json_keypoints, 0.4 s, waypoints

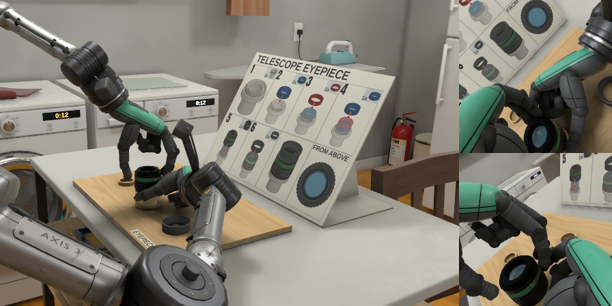R 489 78 42, -46 77 -44, 86 51 0, 26, tips 15 20 125, 15 76 125, 7 45 63, -10 43 56, -22 42 51. L 488 84 81, -2 0 -100, -96 28 2, 54, tips 15 -12 124, 24 -81 125, 6 -81 125, -10 -40 66, -21 -39 59. Camera 44 -739 398, 59 76 -29, 80 -60 3
{"right": {"points": [543.9, -14.4, 95.0, 469.4, 66.7, 42.1, 508.7, 89.9, 41.9], "thumb": [14.8, 20.0, 124.7], "index": [15.2, 76.5, 125.3], "middle": [6.7, 44.9, 63.0], "ring": [-10.1, 43.1, 55.8], "little": [-21.8, 41.6, 51.0]}, "left": {"points": [490.5, 84.0, 200.6, 452.5, 94.1, 81.4, 523.5, 73.3, 79.9], "thumb": [15.3, -12.0, 124.5], "index": [24.2, -81.1, 125.4], "middle": [6.0, -80.9, 125.4], "ring": [-9.7, -40.4, 66.1], "little": [-21.5, -38.9, 59.3]}}

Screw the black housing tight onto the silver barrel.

{"right": {"points": [543.9, -15.1, 95.1, 476.2, 70.0, 42.1, 502.2, 85.3, 42.1], "thumb": [16.7, 38.4, 121.2], "index": [16.9, 59.5, 122.2], "middle": [6.7, 45.0, 63.0], "ring": [-10.3, 43.4, 55.5], "little": [-21.4, 41.6, 51.0]}, "left": {"points": [489.8, 82.5, 201.7, 457.8, 61.7, 82.0, 519.6, 102.7, 81.3], "thumb": [15.4, -11.7, 124.4], "index": [24.2, -81.2, 125.5], "ring": [-9.7, -40.5, 65.5], "little": [-21.3, -38.9, 59.3]}}
